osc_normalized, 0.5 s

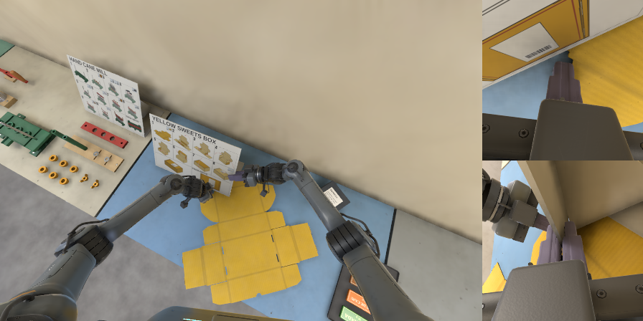R 453 71 124, -1 89 -46, 82 -26 -51, 7. L 389 181 15, 12 -15 -98, -79 -61 0, 0. Base. Camera 216 6 945, 36 4 -93, 10 -99 0

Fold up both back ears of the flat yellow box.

[0.000, 0.000, 0.000, 0.000, 0.000, 0.000, 1.00, -0.021, -0.067, 0.000, -0.005, -0.002, 0.003, 1.00, 0.000, 0.000, 0.000]
